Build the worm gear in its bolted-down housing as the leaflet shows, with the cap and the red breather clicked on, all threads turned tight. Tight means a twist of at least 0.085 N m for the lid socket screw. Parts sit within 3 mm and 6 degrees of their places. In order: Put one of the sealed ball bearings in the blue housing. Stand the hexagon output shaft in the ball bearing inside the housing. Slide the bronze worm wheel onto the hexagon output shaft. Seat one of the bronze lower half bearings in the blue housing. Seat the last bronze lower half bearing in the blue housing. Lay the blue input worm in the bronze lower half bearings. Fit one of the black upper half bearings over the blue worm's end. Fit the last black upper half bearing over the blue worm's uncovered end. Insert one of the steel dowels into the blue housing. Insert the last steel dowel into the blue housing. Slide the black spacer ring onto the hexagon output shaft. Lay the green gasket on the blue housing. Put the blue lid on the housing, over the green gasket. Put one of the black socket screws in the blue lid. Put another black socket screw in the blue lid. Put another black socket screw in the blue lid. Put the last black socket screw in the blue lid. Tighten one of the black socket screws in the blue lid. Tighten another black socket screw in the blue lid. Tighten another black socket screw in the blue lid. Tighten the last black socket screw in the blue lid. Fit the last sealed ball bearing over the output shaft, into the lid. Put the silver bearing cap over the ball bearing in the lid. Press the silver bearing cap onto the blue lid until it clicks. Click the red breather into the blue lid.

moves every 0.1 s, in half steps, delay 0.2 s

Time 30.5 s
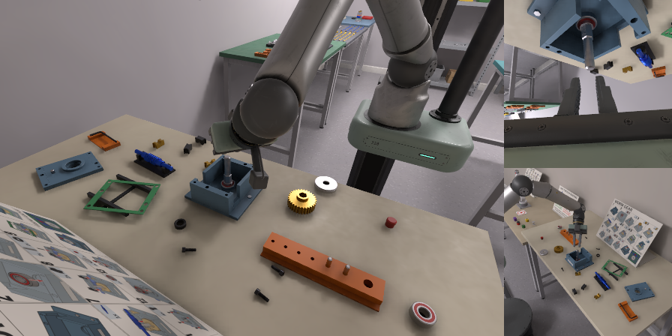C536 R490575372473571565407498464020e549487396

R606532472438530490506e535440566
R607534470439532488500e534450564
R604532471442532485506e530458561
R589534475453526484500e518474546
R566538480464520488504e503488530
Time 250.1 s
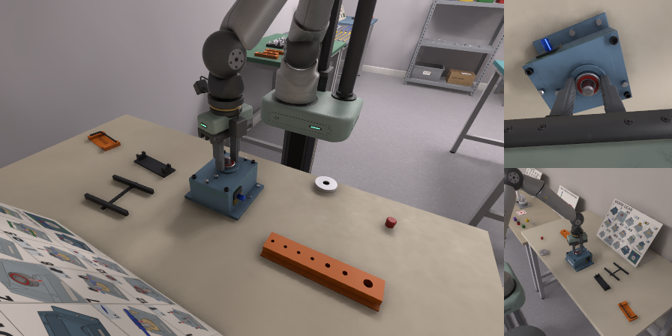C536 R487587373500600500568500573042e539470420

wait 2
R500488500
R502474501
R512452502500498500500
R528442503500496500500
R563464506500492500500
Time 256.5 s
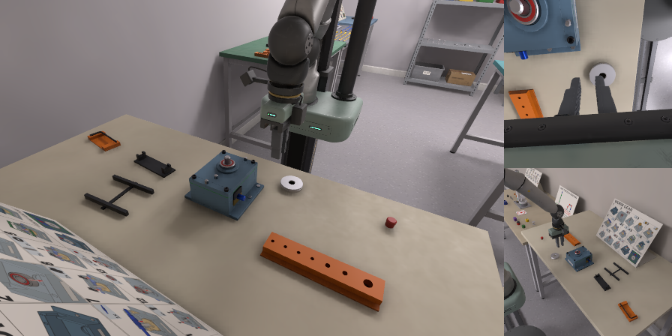C536 R518583377501600500547500588034e550462435

R514538502500500500503
R502524501
R500514500
R500506500
hold
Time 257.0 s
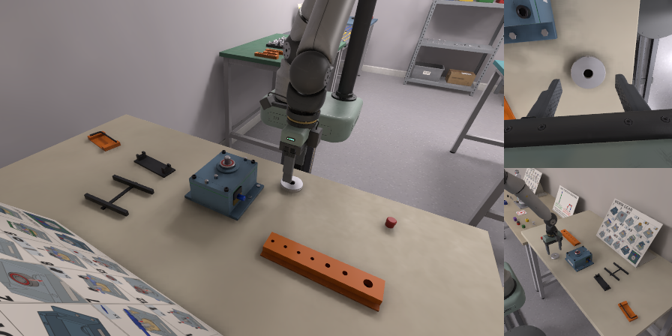C536 R527595379500600500547500588072e554466429

hold
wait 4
R497500501
hold
R500500500
hold
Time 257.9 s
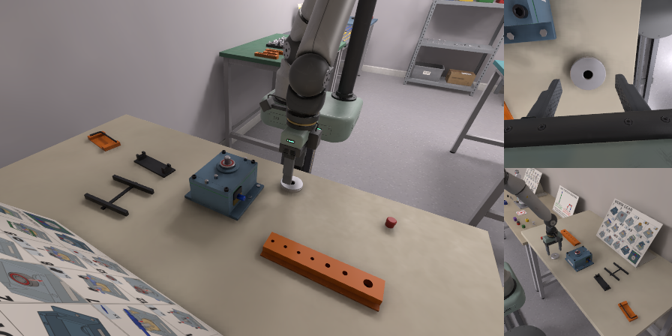C536 R526596379500600500547500588072e553466428

R500504500
R500512500
R500524500
R500534500
R500534500
R500526500
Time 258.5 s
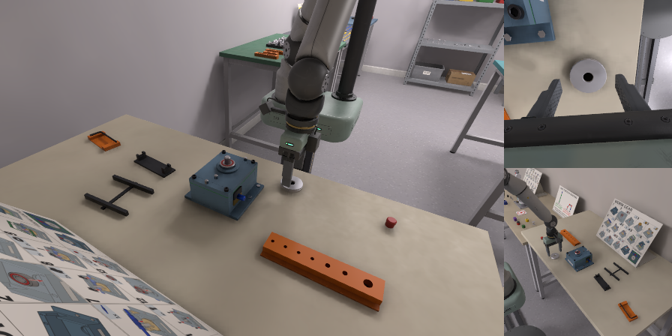C536 R526600379500600500547500588072e553469424

R500516500
R500506500
hold
hold
R500500500500500500460
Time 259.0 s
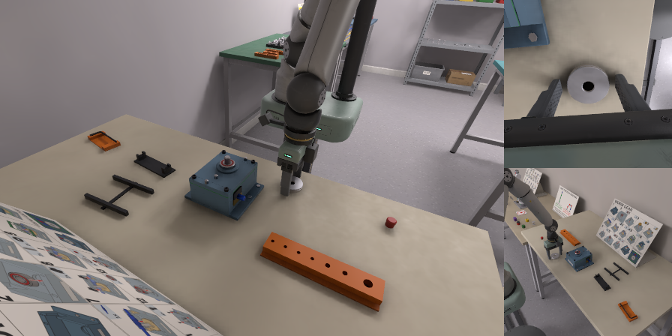C536 R526605379500600500547500588072e552470422

R500500500500500500460
R500500500500500500460
R500500500500500500490
R500500500500500500490
R500500500500500500490
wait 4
R500490500
R500474500
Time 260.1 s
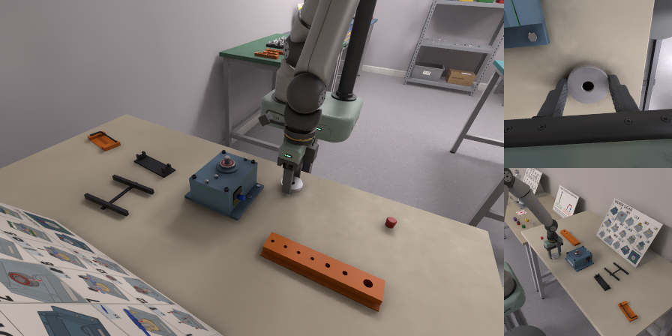C536 R526605379500600500547500588054e552470422

R494452500
R484434497
R462424494
R440428491
R416438487
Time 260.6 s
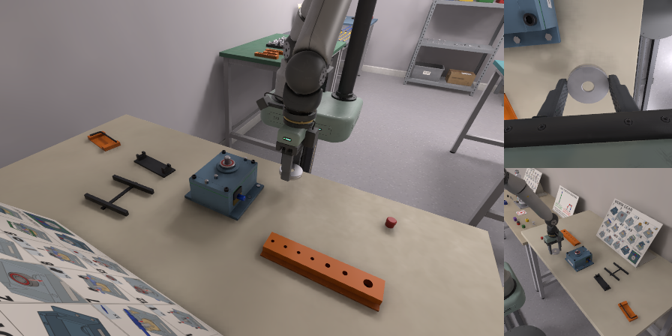C536 R522591378500600499547501588054e551464431

R404448486
R400456484
R401460487
R415476489
R434494489
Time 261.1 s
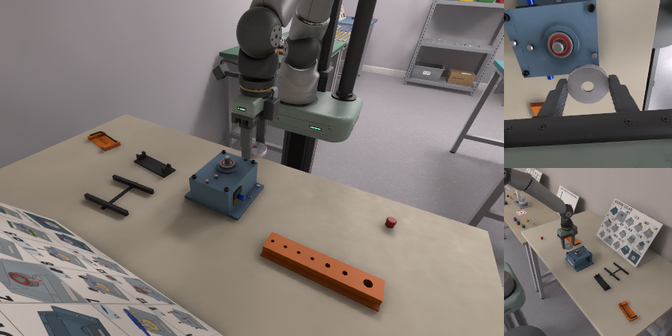C536 R499577375500600500547500588054e544463432

R465510493
R488520498
R497518501
R500512500
hold
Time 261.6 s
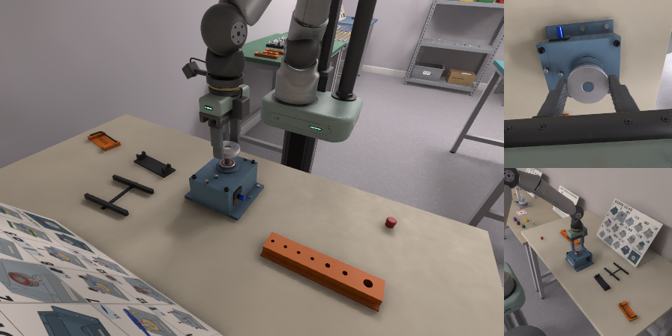C536 R487578373500600500547500588054e537466427

hold
hold
R500506500
R498514499
R498522499
R500526500
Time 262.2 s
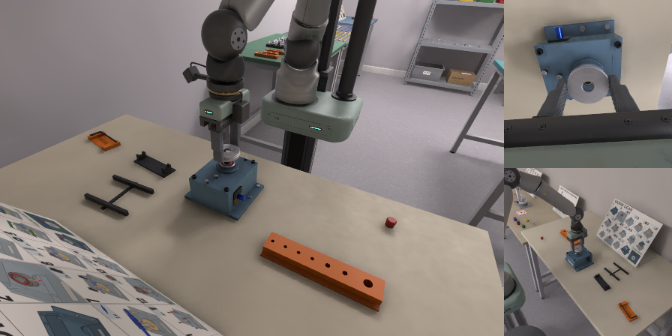C536 R487580373500600500547500588054e537467425

R502524501
R500518500
R499510502
hold
hold
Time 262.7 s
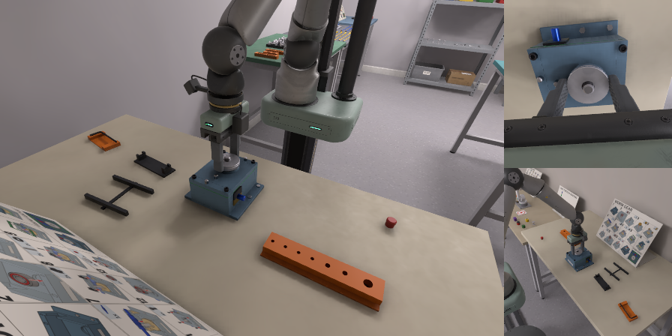C536 R487586373500600500547500588054e536469423

hold
R500500500500500500510
R500500500500500500508
hold
hold
hold
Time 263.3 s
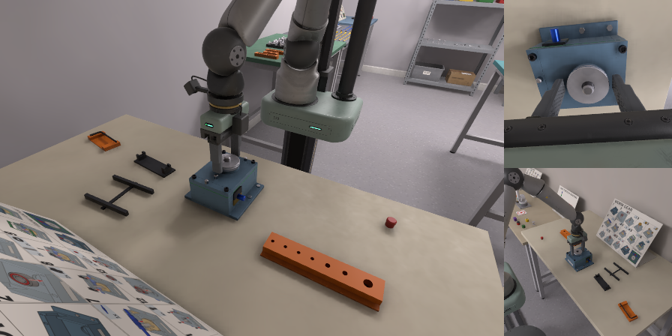C536 R487586373500600500547500588062e536469423

hold
R500492500
R500482500
R500480500
R501482498
R501488498
hold
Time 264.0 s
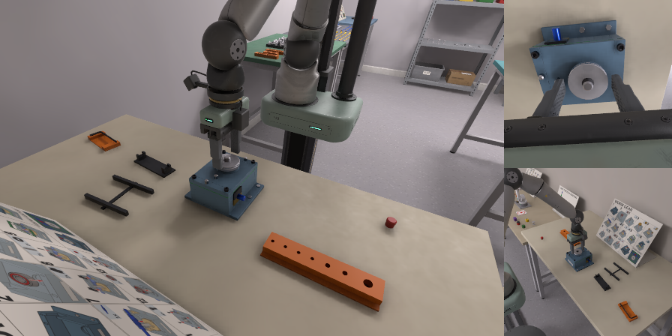C536 R487583373500600500547500588062e537468424

hold
R500502500500500500463
hold
hold
hold
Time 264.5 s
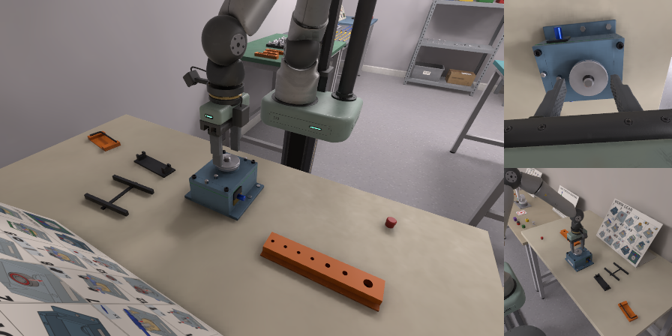C536 R487581373500600500547500588044e537467425

hold
R500508500
R500516500
R500518500
R500518500
R500522500e503512484
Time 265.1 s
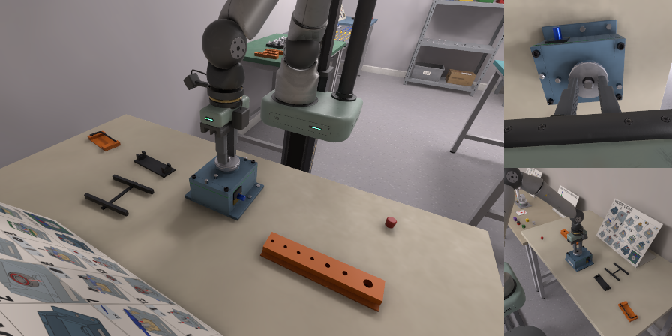C536 R487583373500600500547500588025e537468424

R500528500
R499528502
R499526502
R499518502
R499508502
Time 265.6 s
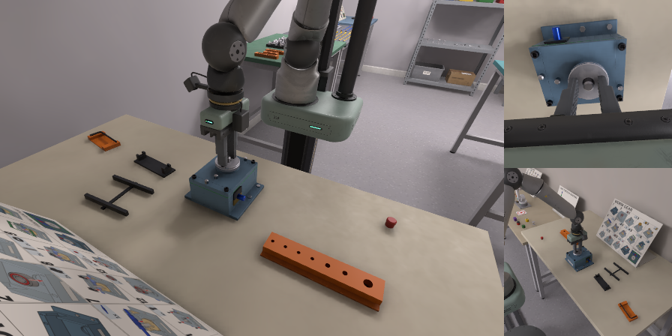C536 R487584373500600500547500588026e537469422

R499498502
R499488502
R500486500
R500494500500500500539
hold
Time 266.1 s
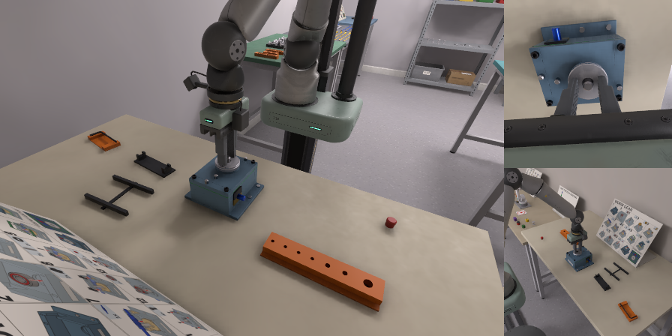C536 R487583373500600500547500588025e537468424

R500500500
hold
hold
R500508500
R500516500
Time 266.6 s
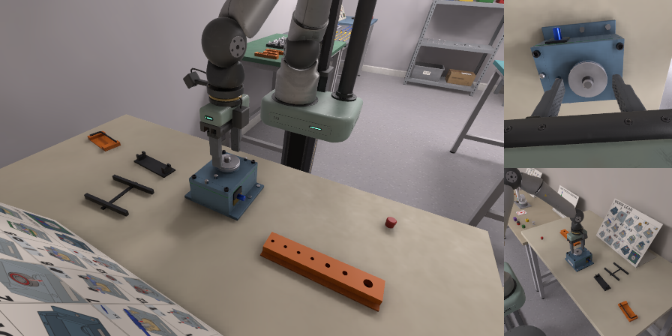C536 R487582373500600500547500588064e537468424

R500518500
R500516500
R500510500
R500504500
hold
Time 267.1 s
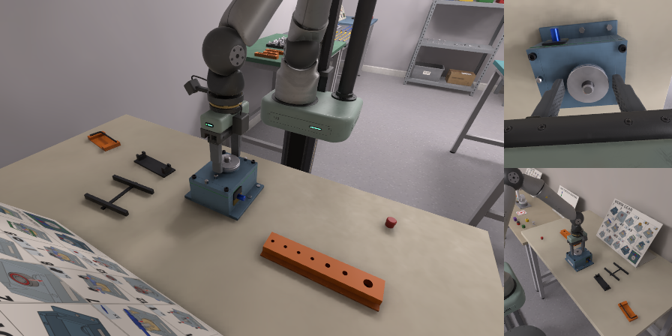C536 R487586373500600500547500588064e537469422

R500500500500500500460
R500500500500500500460
R500500500500500500460
R500500500500500500490
R500500500500500500490
R500500500500500500490
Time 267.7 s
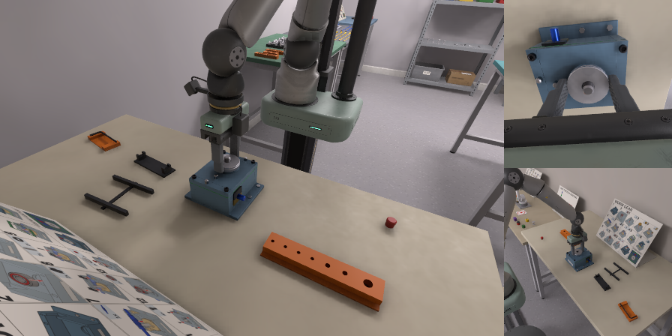C536 R487586373500600500547500588054e537469422

hold
hold
hold
hold
R500498500
R500494500
hold
hold
R500494500500500500510
R500494500500500500508
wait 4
R500488500
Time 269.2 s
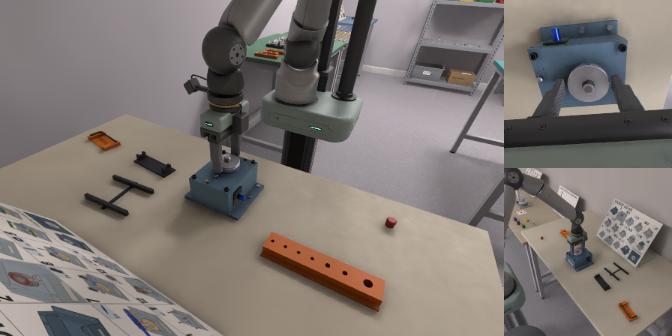C536 R487585373500600500547500588062e537469422

R504474499500498500500
R521462494500490500500
R544456487500482500497
R574476480500470500500
R600502471500458500496
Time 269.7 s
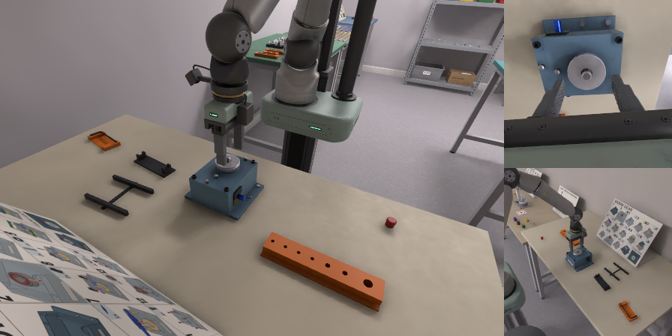C536 R492578372500600500541500591061e540465427

R612516467500452500500
R614516468500452500496
R613514469500452500500
R614514468500452500496
R614516468501452498500
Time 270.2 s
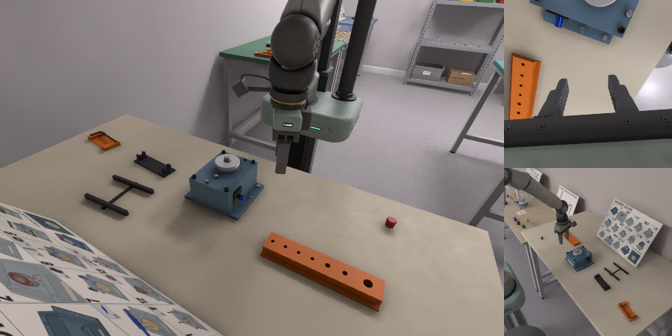C536 R522580363500600500497500600053e549465429

R614516468501452498496
R612516467500454500500
R614514468500454500497
R613516469500452500500e542524482
R609516470498454499496e542526480
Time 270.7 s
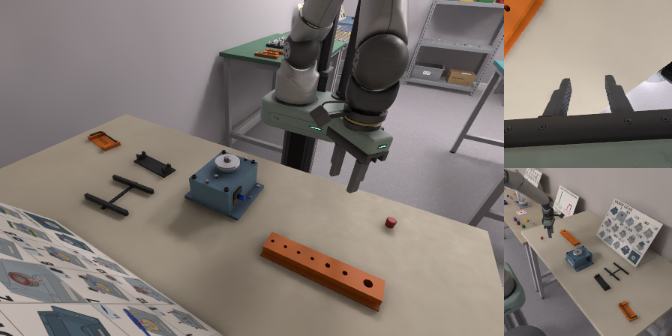C536 R554584354500600500453499588042e558469425

R590522475499462497500e535528478
R568528480501472498500e524528476
R537530489500484500500
R512528495
R502520501
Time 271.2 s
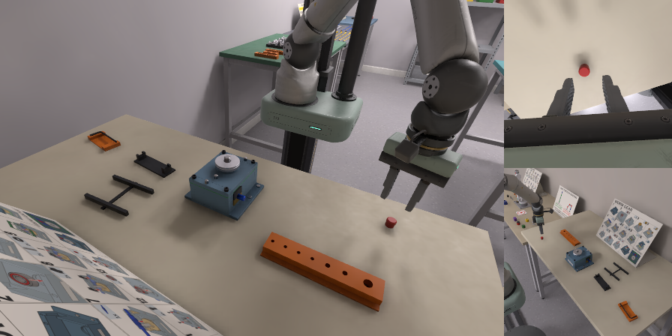C536 R575590348500600501428500570038e566476420

R500514500500500500497
R500506500500500500497
hold
hold
hold
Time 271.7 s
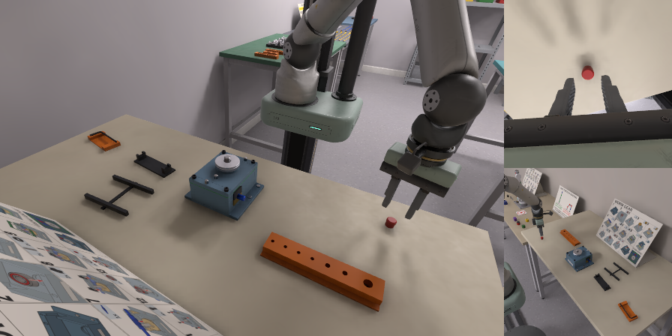C536 R576594348500600500427500569035e568478417

hold
R500508500
R498520499
R498532499
R500538500
R500532500
R500522500
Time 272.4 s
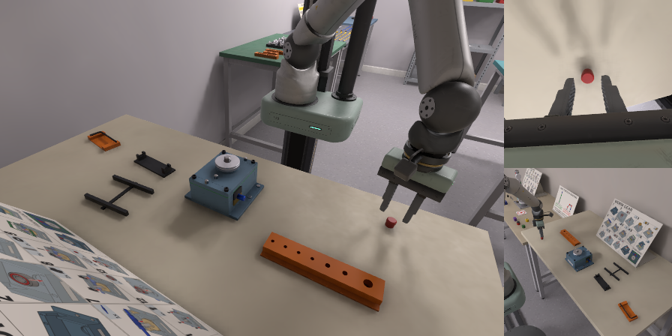C536 R576598348500600500427500569035e568480416

R500512500
hold
hold
R500498500500500500465
hold
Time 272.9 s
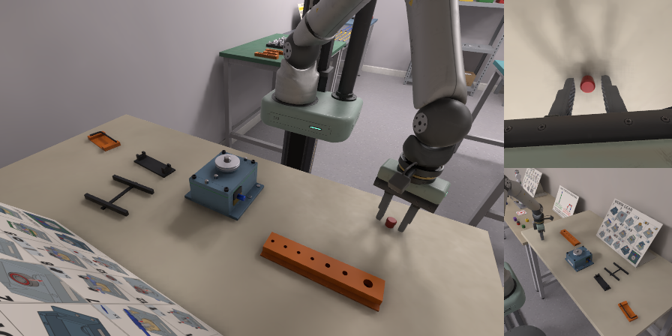C536 R576604348500600500428500569035e569483413

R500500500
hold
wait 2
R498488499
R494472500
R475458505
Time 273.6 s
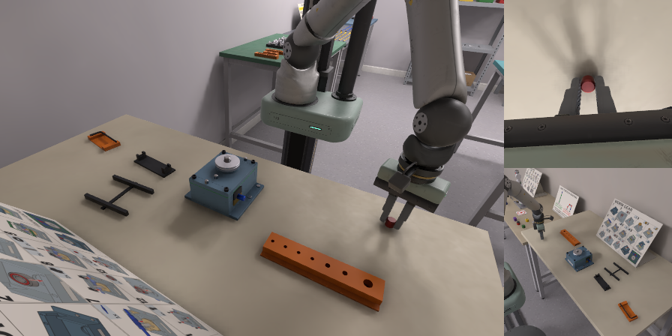C536 R576604348500600500428500569018e569483413

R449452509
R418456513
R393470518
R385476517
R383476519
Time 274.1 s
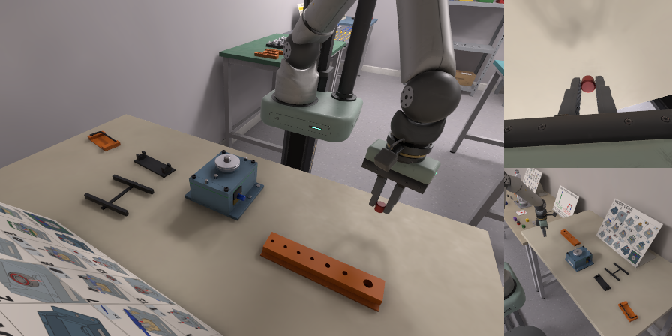C536 R565593350500600500428500569019e562475418

R384476519500498500500
R384476519
R384476519
R382476519
R383474517
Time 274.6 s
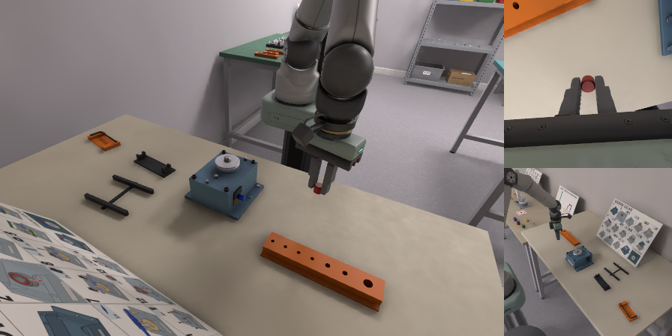C536 R532586355500600500427500568018e546469423

R385476517
R384476519
R386478520e461502502
R400488516
R420502512
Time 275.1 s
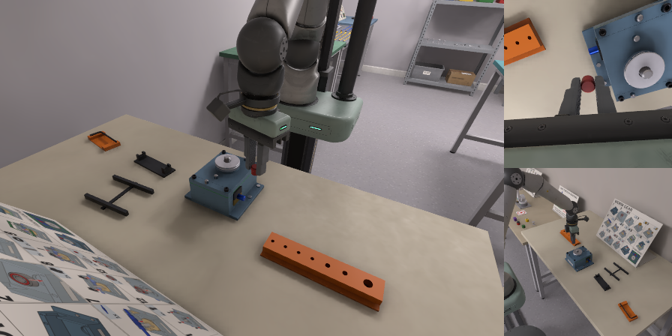C536 R496579361500600500427500568018e530467425

R451516507
R482524503
R498520499
R501514498
R502506501
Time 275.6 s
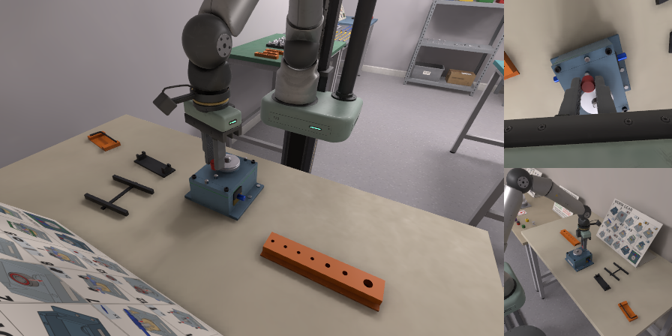C536 R482581363500600500427500568018e525470423

hold
hold
hold
R501506498
R501512498
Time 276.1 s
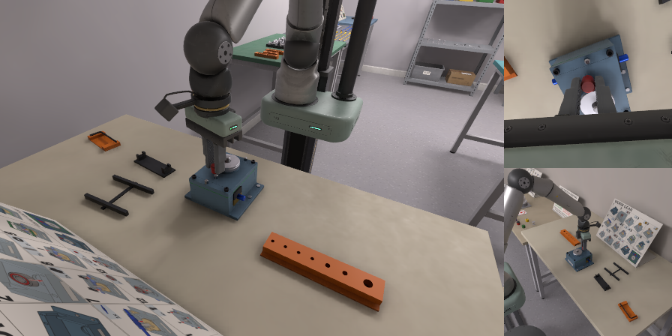C536 R482583363500600500427500568018e524470422

R498514499
R500512500
R500510500
R500510500
R500506500
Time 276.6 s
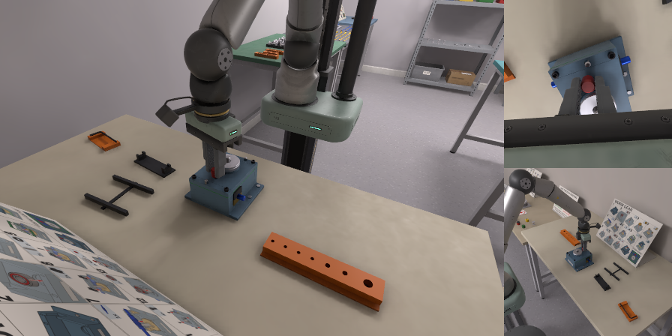C536 R482585363500600500427500568018e524471421

hold
hold
R500504500
R500508500
R500512500
R500514500
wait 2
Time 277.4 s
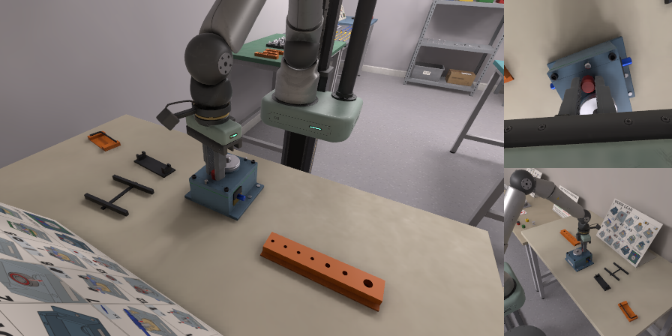C536 R482587363500600500427500568018e524472420

R500508500
R500504500
R500500500
R500496500
R500494500
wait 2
R500494500501500498510
R500494500501500498508
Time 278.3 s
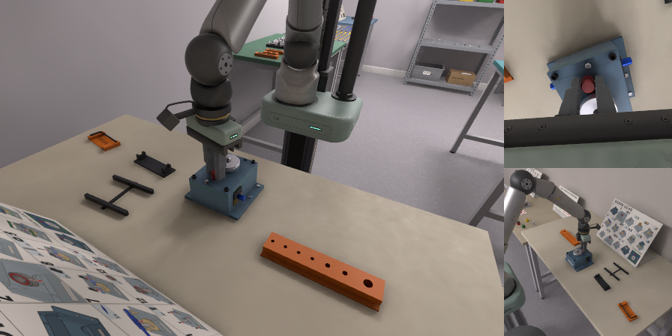C536 R482587363500600500427500568018e524472421

R500496500500500500500
hold
hold
hold
R499492502
R499480502500500500503
